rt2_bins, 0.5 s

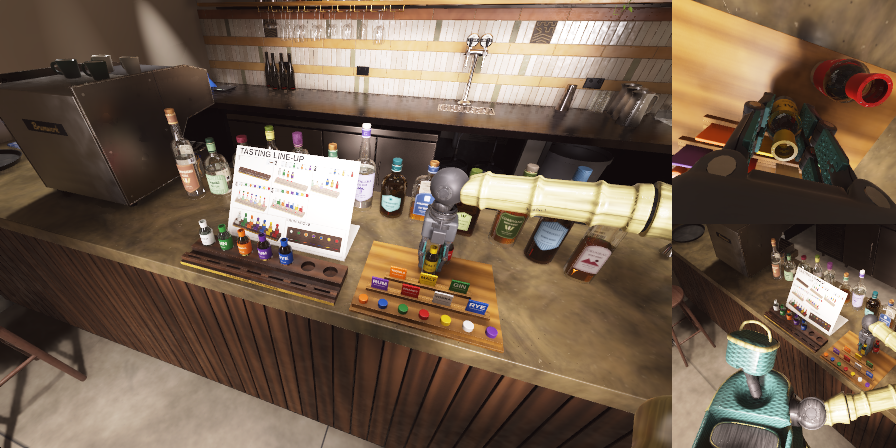R 635 -441 59, -1 0 -100, -57 -82 1, 35. Base. Head -16 36. Camera 135 -25 616, 78 -22 -59, -27 -96 0

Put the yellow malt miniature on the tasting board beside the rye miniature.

0 133 145 171 128 128 128 200 128 128 128 128 128
